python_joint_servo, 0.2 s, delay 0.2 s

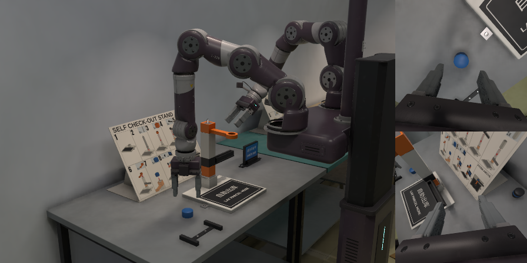R joints 12 10 67 73 -105 -49 -140, 476 -110 225, 30 68 -67, 92 -40 0, 67. L joints 27 54 6 120 59 1 35, 345 333 88, 0 -1 -100, -85 -52 0, 67. Torso joints 815. Base. Camera -547 1308 676, 63 -73 -27, -76 -65 -1
right.servo_j([0.209, 0.183, 1.170, 1.275, -1.838, -0.854, -2.449])
right.gripper.move(0.067)
left.servo_j([0.476, 0.934, 0.103, 2.101, 1.033, 0.010, 0.612])
left.gripper.move(0.067)
torso.move(0.815)
base.move(0.000, 0.000, 0.000)

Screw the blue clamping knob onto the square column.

right.servo_j([0.209, 0.184, 1.168, 1.274, -1.839, -0.854, -2.447])
left.servo_j([0.474, 0.946, 0.113, 2.082, 1.032, 0.001, 0.612])
